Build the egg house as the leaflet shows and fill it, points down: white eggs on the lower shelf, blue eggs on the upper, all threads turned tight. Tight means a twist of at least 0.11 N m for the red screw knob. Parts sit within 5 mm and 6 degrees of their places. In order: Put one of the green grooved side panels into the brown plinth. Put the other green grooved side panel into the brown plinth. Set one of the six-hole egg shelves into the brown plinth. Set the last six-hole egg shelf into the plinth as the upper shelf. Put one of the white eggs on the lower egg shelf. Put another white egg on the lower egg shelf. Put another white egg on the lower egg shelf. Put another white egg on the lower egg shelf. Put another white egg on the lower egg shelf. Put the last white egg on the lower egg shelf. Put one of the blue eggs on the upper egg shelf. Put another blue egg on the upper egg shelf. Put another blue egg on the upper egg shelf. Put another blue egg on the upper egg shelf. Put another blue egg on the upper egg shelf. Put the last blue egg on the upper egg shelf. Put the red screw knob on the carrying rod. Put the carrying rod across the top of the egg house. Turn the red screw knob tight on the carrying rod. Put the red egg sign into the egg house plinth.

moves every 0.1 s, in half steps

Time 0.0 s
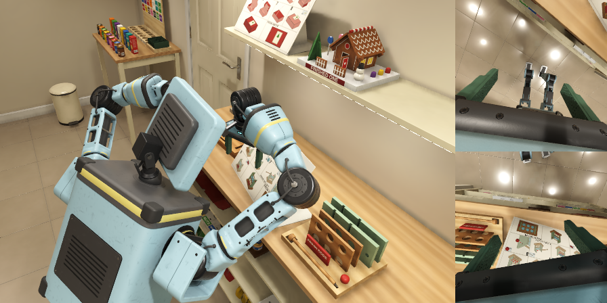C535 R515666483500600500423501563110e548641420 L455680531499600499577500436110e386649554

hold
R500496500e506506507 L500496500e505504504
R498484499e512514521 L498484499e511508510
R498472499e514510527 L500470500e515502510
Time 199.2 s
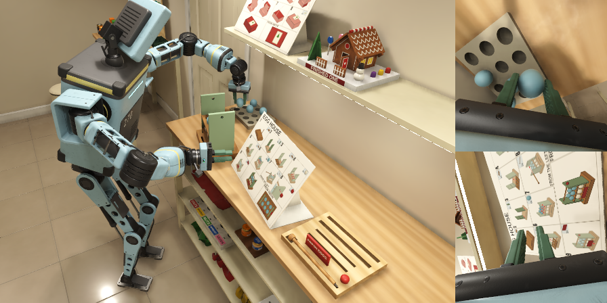C535 R508703541599504516496600500019e432663467 L520716679506599512404502529042e452643708

L477456398496492502500e521476471
L479450402502494504500e529470457
L483444402505494503500e534466446
L484446405508494503500e533464440
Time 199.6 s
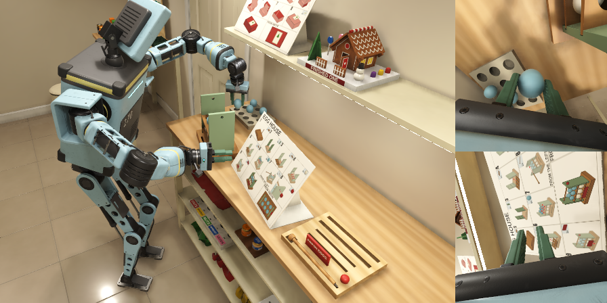C535 R508703541599504516496600500019e433663467 L517707659504599512403501525042e458637699

L487446404506490501500
L488458410504488500500
L493470432504490498500
L496482457503494499500
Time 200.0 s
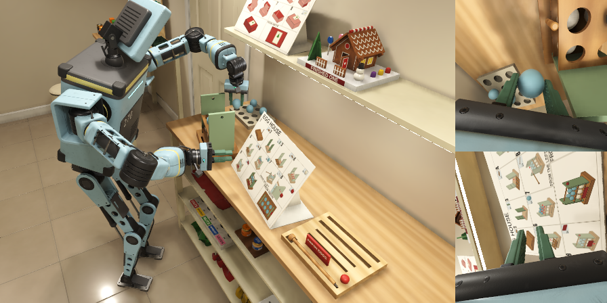C535 R508703541599504516496600500019e433663467 L515696638503598518401500517042e464631686

L497492482500496500500
L500498496
hold
hold
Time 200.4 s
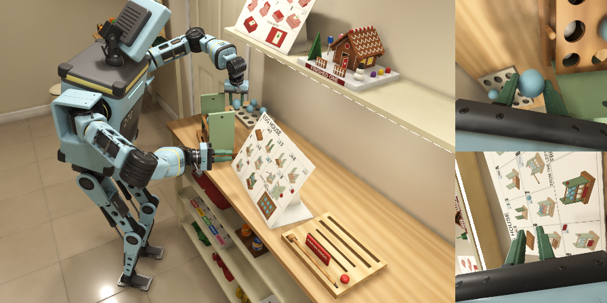C535 R508703541599504516496600500019e432663467 L514695635502598518401500515042e465630684

L483500497
L462502493e493488507
L436504486502502501500
L413504481
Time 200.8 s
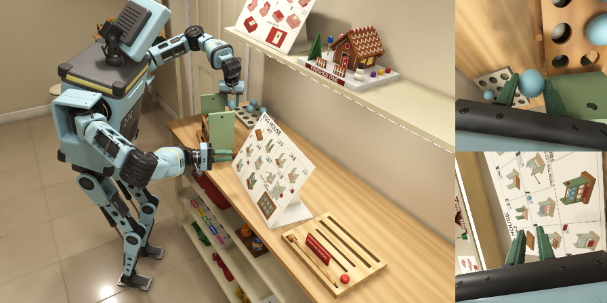C535 R508703541599504516496600500019e432663467 L507696633503598518401500516042e463629686

L400506479
L401506480
L415516485501500503500e495494504
L432526488e499498502
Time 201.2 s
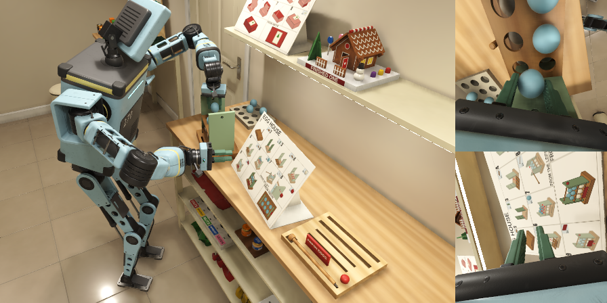C535 R508703541599504516496600500019e432663467 L486698629502598519401499516042e461627690

L457536494e504508498
L479540499499500502500
L493534500
L499526502
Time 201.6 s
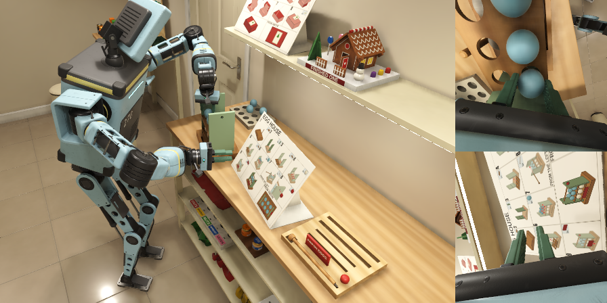C535 R508703541599504516496600500019e433663467 L480705628501598519401498516042e462630690

L500514500
hold
hold
hold
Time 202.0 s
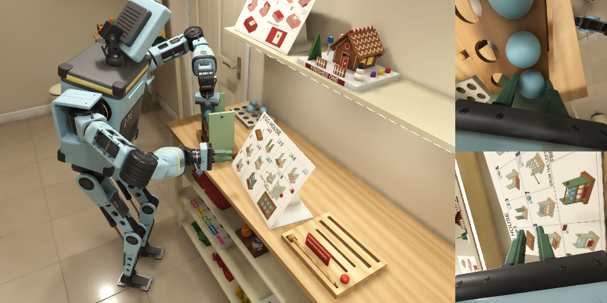C535 R508703541599504516496600500019e433663467 L480707628502598519401499516042e462631689

L499504502500500500510
L499504502500500500506
L500498500
L501482498
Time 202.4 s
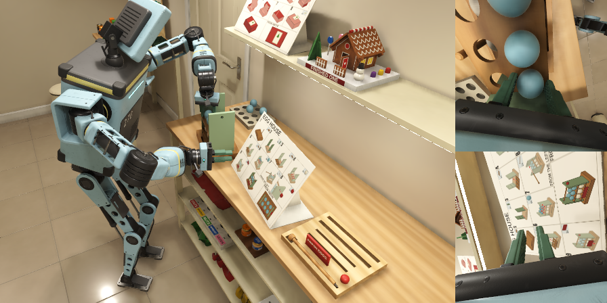C535 R508703541599504516496600500019e433663467 L480707628502598519401499516048e462631690

L503464499
L511450502
L527448505
L568466512e498488496
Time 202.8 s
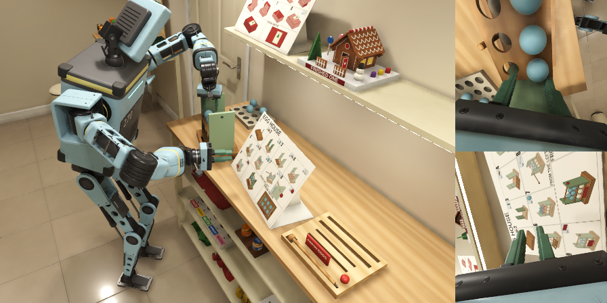C535 R507703541599504516496600500019e433663467 L485697629502598518401499516048e461628691

L604486518e508498484
L621496522
L619504525500498500500
L603520536493492496500
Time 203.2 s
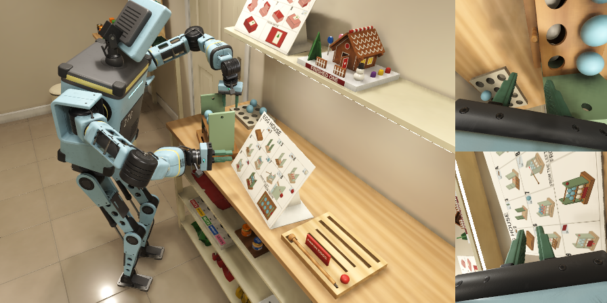C535 R508703541599504516496600500019e432663467 L510696635501598517401498514048e464629686

L584540550485482493505
L569558567478472491500e491542541
L557568578474468488500e478542557
L548564589475472491500e471544562
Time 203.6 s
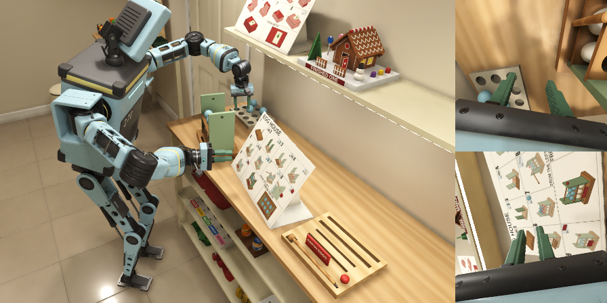C535 R508703541599504516496600500019e433663467 L524709650505600502400506493053e462638694

L545554594478478493500e475544551
L543544600480484494500e475538543
L537538606482488498500e479534534
L532526610483488501500e485530524
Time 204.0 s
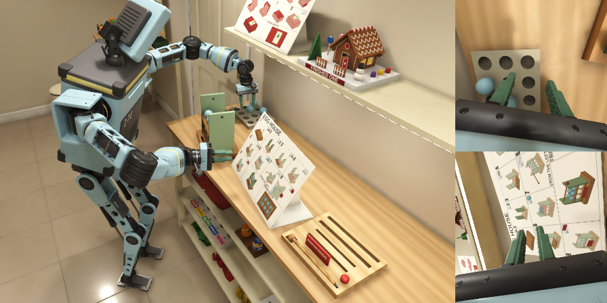C535 R508703541599504516496600500019e432663467 L532718673508599488402506480053e456647703

L529518612483488501500e489528517
L522514611483486504500e497528505
L517514601485486505500e504528493
L511526566492492502500
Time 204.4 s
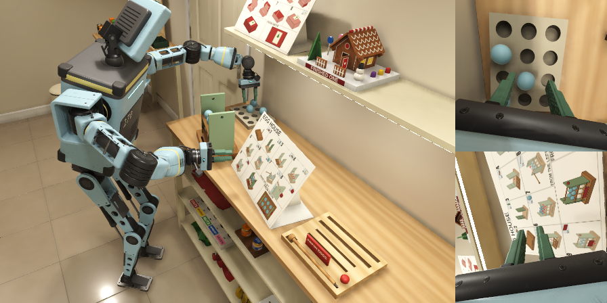C535 R508703541599504516496600500019e432663467 L536722696508597476404500470053e456653704

L505538529497496501500
L504524509
hold
L500500500
